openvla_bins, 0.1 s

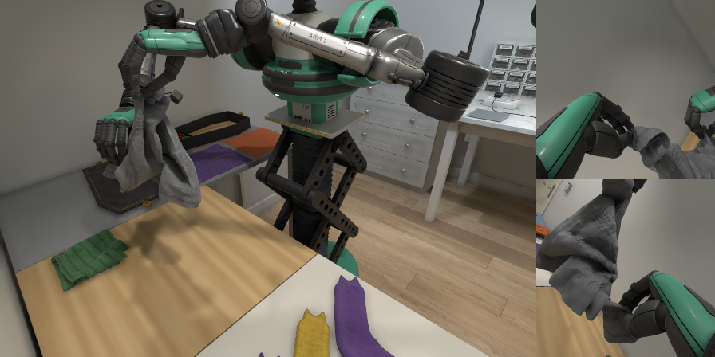R -326 -42 699, -1 100 -4, -8 -4 -100, 1, tips 15 42 123, 21 58 125, 4 58 125, -13 53 121, -28 56 110. L -216 -150 528, -53 78 34, 83 40 38, 0, tips 15 -44 122, 21 -57 126, 4 -54 124, -12 -51 122, -28 -53 109. Base. Camera 1330, -5 -87 -50

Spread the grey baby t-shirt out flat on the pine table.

128 128 128 128 128 128 0 128 128 128 128 128 128 128 128 128 128 128 128 128 128 128 128 128 128 128 128 128 0 128 128 128 128 128 128 128 128 128 128 128 128 128 128 128 128 128 128
